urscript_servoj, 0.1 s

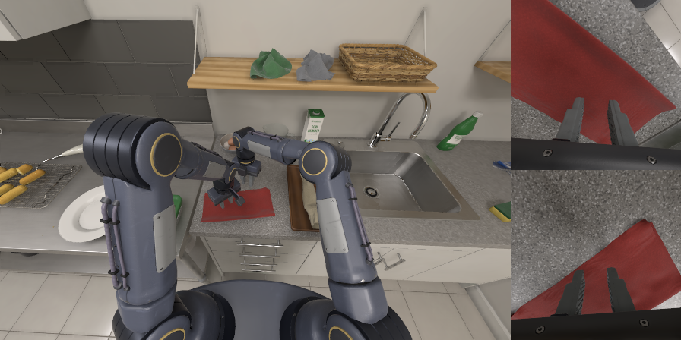R joints -21 68 17 56 -32 76 -114, 546 63 63, -10 -2 -99, -37 -93 6, 26. L joints -35 39 -28 110 -14 34 64, 447 142 54, 10 7 -99, -66 75 -1, 28. Torso joints 591. Base. Head 3 48. Camera 53 4 693, 67 3 -74, 5 -100 0
servoj([-0.3649, 1.1933, 0.2884, 0.9739, -0.5552, 1.3250, -1.9974]) # right
rq_move(194) # right
servoj([-0.6156, 0.6831, -0.4911, 1.9248, -0.2366, 0.5981, 1.1198]) # left
rq_move(190) # left
set_torso([0.591])
set_base([0.000, 0.000, 0.0000])
set_head([0.0519, 0.8351])

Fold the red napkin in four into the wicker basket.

servoj([-0.3738, 1.2086, 0.3151, 0.9767, -0.5817, 1.3133, -2.1114]) # right
servoj([-0.6402, 0.6736, -0.4662, 1.9761, -0.2899, 0.5457, 1.0547]) # left
set_base([0.000, 0.000, 0.0002])
